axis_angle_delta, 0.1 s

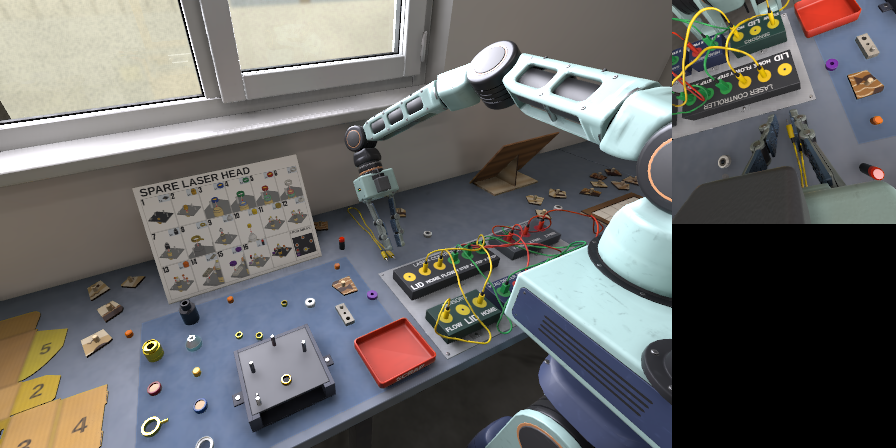R 479 102 52, -61 -2 -79, 1 100 -3, 23. Base. Camera -100 497 587, 76 -31 -57, -40 -91 -4

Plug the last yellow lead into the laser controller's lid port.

position: 0.0 0.0 -0.3; rotation: 0.41 0.42 0.81 3.1
base: 0.0 0.0 0.0
